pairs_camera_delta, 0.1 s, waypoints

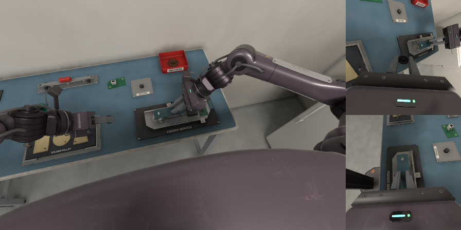R 5 -26 621, -67 47 57, -22 -86 45, 13. L -222 16 548, 55 -3 83, 83 -10 -55, 27. Base. Head -14 62. Camera 614, 0 -46 -89

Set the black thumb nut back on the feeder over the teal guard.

R: position x=+0 y=+2 z=+4 rotation rx=-0.1 ry=+0.1 rz=+0.3 grip=-12 | L: position x=+0 y=+0 z=+0 rotation rx=-0.4 ry=-0.7 rz=+0.0 grip=-27 | base forward=+0 left=+0 turn_left=+0.0 | head pan=+0.0 tilt=-0.3
